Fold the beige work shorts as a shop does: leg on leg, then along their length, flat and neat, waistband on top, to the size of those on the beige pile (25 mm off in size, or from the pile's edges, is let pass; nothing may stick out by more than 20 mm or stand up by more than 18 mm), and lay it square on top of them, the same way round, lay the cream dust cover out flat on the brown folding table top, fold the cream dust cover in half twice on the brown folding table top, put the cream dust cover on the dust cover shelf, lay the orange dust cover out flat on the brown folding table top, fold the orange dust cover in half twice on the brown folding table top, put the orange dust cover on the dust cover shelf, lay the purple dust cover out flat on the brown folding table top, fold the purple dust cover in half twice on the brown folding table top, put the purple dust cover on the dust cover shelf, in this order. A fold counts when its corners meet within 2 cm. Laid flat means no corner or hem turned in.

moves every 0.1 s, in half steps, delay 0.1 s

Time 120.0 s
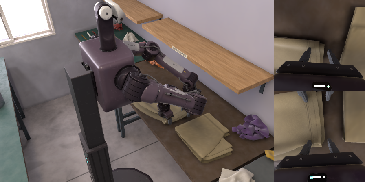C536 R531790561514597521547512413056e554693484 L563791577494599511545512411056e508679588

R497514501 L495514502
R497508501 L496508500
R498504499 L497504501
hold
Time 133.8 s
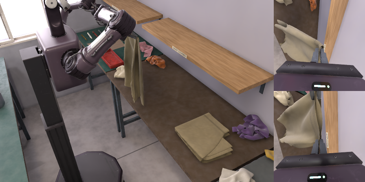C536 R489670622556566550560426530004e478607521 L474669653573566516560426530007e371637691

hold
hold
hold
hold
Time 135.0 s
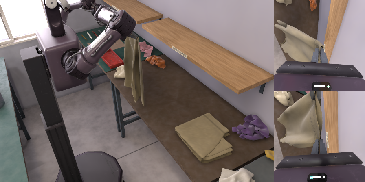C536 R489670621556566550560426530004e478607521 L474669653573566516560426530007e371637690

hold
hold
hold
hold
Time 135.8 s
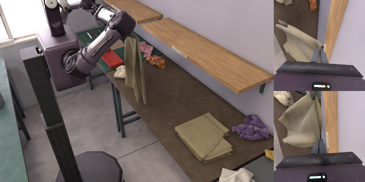C536 R489670621556566550560426530004e478607521 L474669653573566516560426530007e371637691

hold
hold
hold
hold
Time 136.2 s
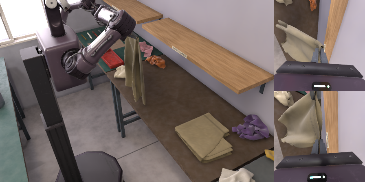C536 R489670621556566550560426530004e478607521 L474669653573566516560426530007e371637691

hold
hold
hold
hold
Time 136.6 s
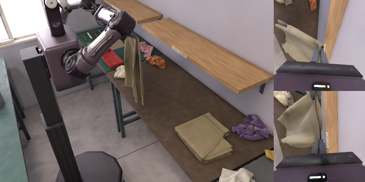C536 R489670621556566550560426530004e478607521 L474669653573566516560426530007e371637691

hold
hold
hold
hold
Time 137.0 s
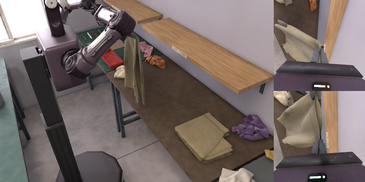C536 R489670621556566550560426530004e478607521 L474669653573566516560426530007e371637691

hold
hold
hold
hold
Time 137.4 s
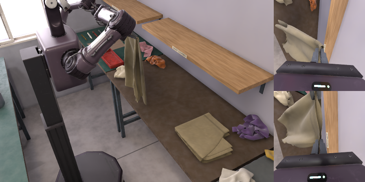C536 R489670621556566550560426530004e478607521 L474669653573566516560426530007e371637691

hold
hold
hold
hold
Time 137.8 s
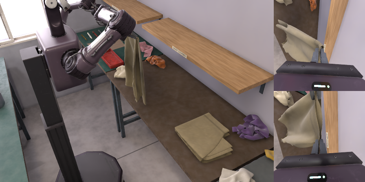C536 R489670621556566550560426530004e478607521 L474669653573566516560426530007e371637691

hold
hold
hold
hold
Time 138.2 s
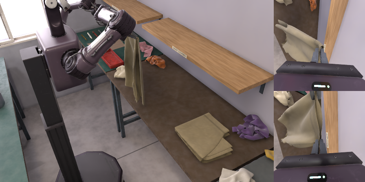C536 R489670621556566550560426530004e478607521 L474669653573566516560426530007e371637691

hold
hold
hold
hold
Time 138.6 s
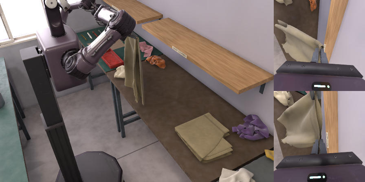C536 R489670621556566550560426530004e478607521 L474669653573566516560426530007e371637691

hold
hold
R493498483499500502500 L493498483499500502500e506488496
R488498467498500504500e493490474 L488500467498500504500e511472492
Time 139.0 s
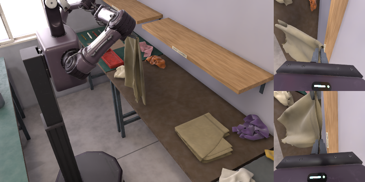C536 R489670621556566550560426530004e478607520 L474669653573566516560426531007e371636690

R483498451496500507500e485482459 L481500450496500507500e515458488
R477498439495500511500e490492450 L473500439495500511500e517448480
R473502434493500514500e499504450 L470506435494500512500e517442475
R471506438492500516500e500508453 L471510438492500516500e515442472
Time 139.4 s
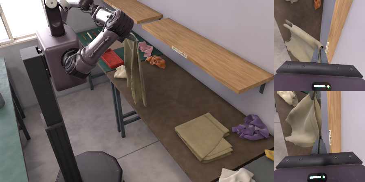C536 R485670611551571548565431533004e476605509 L469670642569571513565431533007e374625686

R471514442489500517500e490498454 L470516444490500520500e512446472
R468520448488500519500e488498458 L467522450490500520500e507452472
R467528454489500521500e498510468 L465530455489500521500e507464477
R468538457489500521500e510520476 L465540458489500521500e518482487
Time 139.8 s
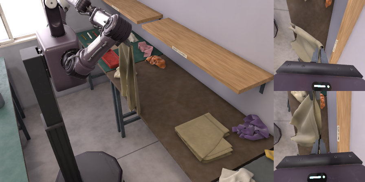C536 R479674599541581542574443537004e475606500 L463674630558581508574444538007e376614680

R473548464489500521500e516524486 L473548464489500521500e528496494
R481556470490500520500e517524493 L481554472490500520500
R489562481492500516500 L491558482492500516500
R497562489492500512500 L496562491494500512500
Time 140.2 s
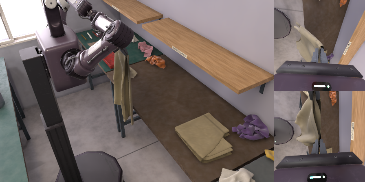C536 R474684592529588537580457541004e477610498 L458684623546589502580457541007e380614679

R501564494494500508500 L497564496495500509500
R502564496496500507500 L499564497496502507500
R502564496496500507500 L499564497496502507500
R502564496497500505500 L499564497497500505500
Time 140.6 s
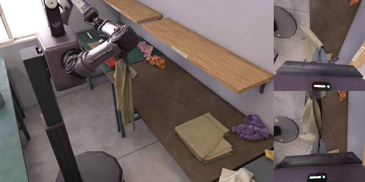C536 R474700591521592532584466543004e484618502 L458700622538592498584466542007e390620681

R502564496498500504500 L500564500
R503564499 L502564501499500502500
R506564501 L504562505500500500500
R511562505502500496500 L512560508502500496500
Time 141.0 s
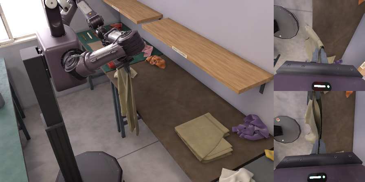C536 R475715591518593531585469543004e489625506 L459715622535593497585469543007e396627682

R518558509503500495500 L519558512503500495500
R526554511504500493500 L525556513504500493500
R531552514504500493500e513528522 L530554515505500491500e521528498
R535550516505500491500 L531550518505500491500
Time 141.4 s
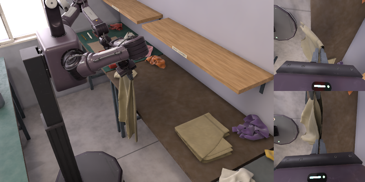C536 R480729593521592533584465543004e492632510 L464729625539592498584465542007e402634683

R537548519505500489500 L535548520505500491500
R539546520504502488500 L536548521505500489500
R540544518504502488500 L539546520505500489500
R541544521505500489500 L539544520505500491500
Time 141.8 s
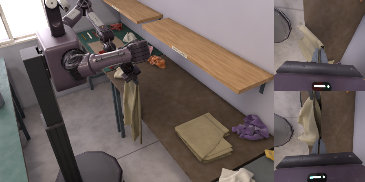C536 R488740597528589535581459541004e495640514 L472740629545589501581459541007e406642683

R541544521506500492500e506530519 L541544521505500491500
R541544521505500491500e506542510 L543544522505500489500
R543542522505500489500e507552504 L543542522505500489500e507548499
R545540521505500491500 L542542524505500491500
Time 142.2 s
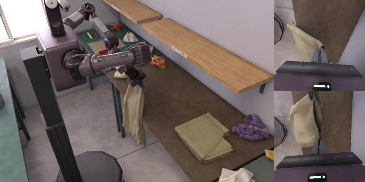C536 R497751602533586538578452540004e496649517 L481751633550586504578452539007e409650682

R545538523505500491500 L542542524505500491500
R545538523505500491500e503542513 L545540523505500491500
R545536523505500491500e500540513 L548538525505500491500e513544493
R546534524506500492500e498542513 L548536525504500493500e509548491
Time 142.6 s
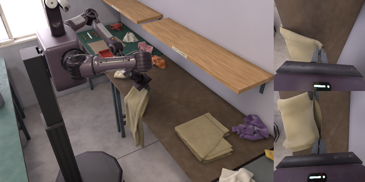C536 R508760607538583540576447538004e497657520 L492761638555583507576447538007e412659680

R548534525505500491500e496546512 L547534526504500493500e515538488
R549532523505500491500 L548532525505500491500e523526481
R551530524505500491500 L548532525505500491500e525528477
R546528524504500493500 L546528524504500493500e526526475
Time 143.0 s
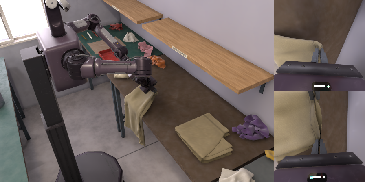C536 R518768613542580543572442537004e496665523 L503769644560580509573442536007e416666677

R536522518503500495500 L533520519501500494500
R521510511503500495500 L520510513
R507502504 L508504506502500496500
hold
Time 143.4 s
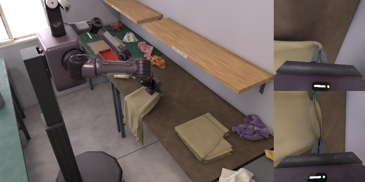C536 R525773617545578544570439536004e495668527 L510774648562578510571439536007e418669674

hold
R501498498
hold
hold
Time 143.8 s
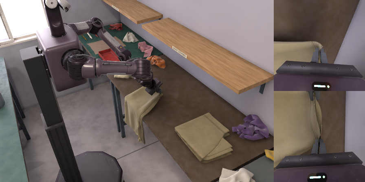C536 R526773616545578544570439536004e495668527 L510773648563577510570438535007e418669674

hold
L501498498
hold
hold
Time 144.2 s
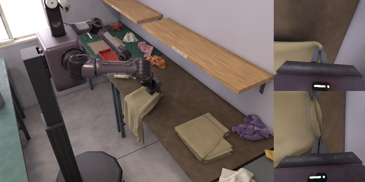C536 R526773616545578544570439536004e495668527 L510774648563577510570438535007e418669674

L498498499
hold
hold
B503500500
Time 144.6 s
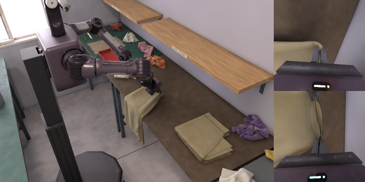C536 R526773616545578544570439536004e495668527 L510774648563577510570438535007e418669674

B509500500
B517500500
B524500500
B531501499
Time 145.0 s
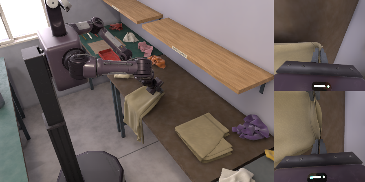C536 R530772618545577544570438536004e501668530 L514773650563577510570438535007e425669677

B536501499
B540500499
B542500500
B542501500
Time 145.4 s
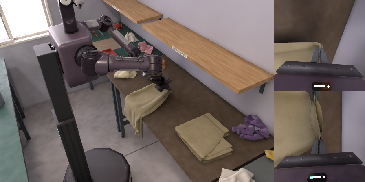C536 R545773626545578544570439536004e516668538 L530774658563577510570438535007e440669685

B541501499
B539500499
B536500499
B531500500
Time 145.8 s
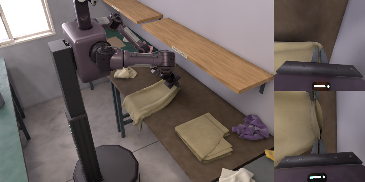C536 R561773634545578544570439536004e532668545 L546774666563577510570438535007e456669693

B524500500
B517500500
B509501499
hold
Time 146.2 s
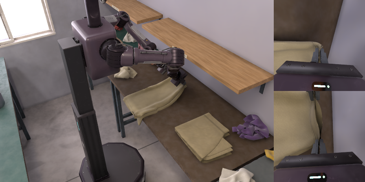C536 R570773639545578544571439536004e539668549 L555774670563577510571438535007e463669697

hold
hold
hold
hold
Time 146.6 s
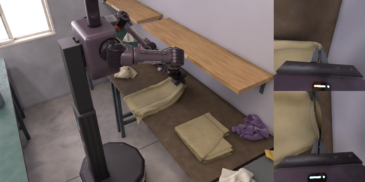C536 R570772638546577544570438535004e539668549 L554773670563577510570438535007e463669697

hold
hold
hold
hold
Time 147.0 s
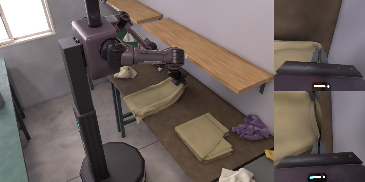C536 R570773639545578544571439536004e539668549 L555774670563577510570438535007e463669697

hold
R498498499
R500500500 L500500500
R504506502 L502504501
